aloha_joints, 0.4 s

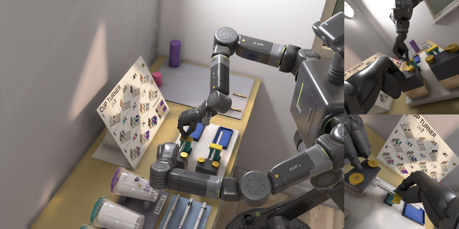R joints 97 27 -109 110 51 -86 114, 482 -97 912, 3 0 -100, 92 -40 3, 0, tips 15 48 122, 23 47 124, 6 47 123, -10 43 56, -22 42 51. L joints 68 18 -64 43 133 -82 -91, 536 35 917, -16 -53 -84, 18 82 -55, 0, tips 21 -44 80, 17 -51 125, 6 -43 75, -10 -40 67, -22 -39 60. Torso joints 299. Base. Camera 669 1136 2029, -8 -77 -63, -100 6 6
[1.191, 0.319, -1.121, 0.748, 2.314, -1.439, -1.580, 0.00, 0.021, -0.044, 0.080, 0.017, -0.051, 0.125, 0.006, -0.043, 0.075, -0.010, -0.040, 0.067, -0.022, -0.039, 0.060, 1.685, 0.466, -1.905, 1.925, 0.887, -1.498, 1.995, 0.00, 0.015, 0.048, 0.122, 0.023, 0.047, 0.124, 0.006, 0.047, 0.123, -0.010, 0.043, 0.056, -0.022, 0.042, 0.051, 0.299, 0.000, 0.000, 0.000]

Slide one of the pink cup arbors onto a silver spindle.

[1.175, 0.303, -1.132, 0.716, 2.300, -1.437, -1.602, 0.00, 0.021, -0.044, 0.080, 0.017, -0.049, 0.124, 0.006, -0.043, 0.075, -0.010, -0.040, 0.067, -0.023, -0.039, 0.061, 1.808, 0.586, -1.911, 2.010, 0.954, -1.504, 1.818, 0.26, 0.015, 0.017, 0.124, 0.027, 0.077, 0.128, 0.006, 0.075, 0.127, -0.010, 0.043, 0.061, -0.021, 0.041, 0.055, 0.301, 0.000, 0.000, 0.000]
